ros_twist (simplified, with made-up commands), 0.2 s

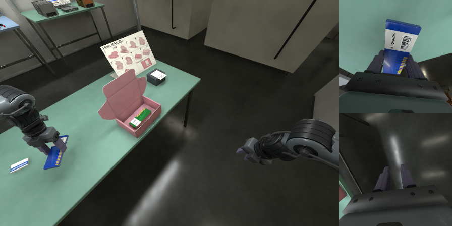R 486 -291 144, 23 7 -97, -54 -82 -19, 30. L 390 572 132, -24 -9 -97, 34 -94 0, 57. Base. Head 8 52. Camera 234 10 711, 61 8 -79, 14 -99 0

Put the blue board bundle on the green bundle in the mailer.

right_twist: {linear: {x: 0.000, y: 0.000, z: 0.000}, angular: {x: 0.00, y: 0.00, z: 0.00}}
right_gripper: {position: 0.030}
left_twist: {linear: {x: 0.023, y: -0.044, z: 0.001}, angular: {x: 0.00, y: 0.00, z: 0.33}}
left_gripper: {position: 0.051}
cmd_vel: {linear: {x: 0.000, y: 0.000}, angular: {z: 0.00}}
head: {pan: 0.00, tilt: 0.00}
